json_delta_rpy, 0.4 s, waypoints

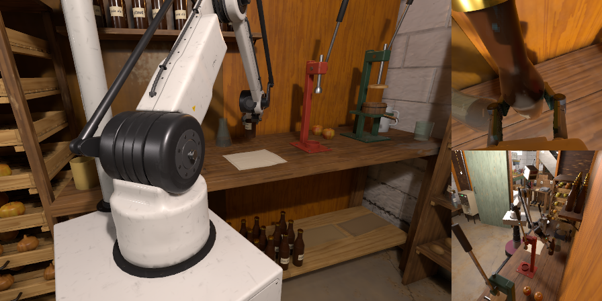R 749 550 126, 43 69 -58, 85 -53 0, 57. Base. Camera -93 -370 378, 56 77 -32, 80 -59 -2

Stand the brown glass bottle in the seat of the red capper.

{"arm": {"position": {"x": 56.8, "y": -162.4, "z": 0.8}, "rotation": {"roll": 0.2, "pitch": 0.0, "yaw": -7.2}, "grip": 0.37}, "base": {"forward": -0.1, "left": 0.2, "turn_left": 0.0}}
